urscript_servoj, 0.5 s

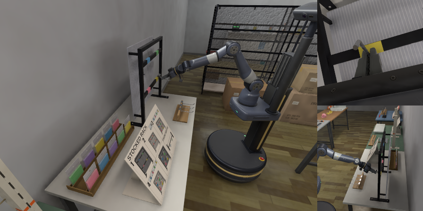R joints 4 47 63 -38 16 44, 794 -88 254, 82 -23 -53, 28 96 1, 4. Torso joints 427. Base. Camera 865 1133 749, -3 -85 -53, -100 3 1
servoj([0.0678, 0.8182, 1.0919, -0.6603, 0.2854, 0.7647])
rq_move(247)
set_torso([0.427])
set_base([0.000, 0.000, 0.0000])

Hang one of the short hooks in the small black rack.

servoj([0.0772, 0.8907, 0.9058, -0.3694, 0.4859, 0.4684])
rq_move(254)
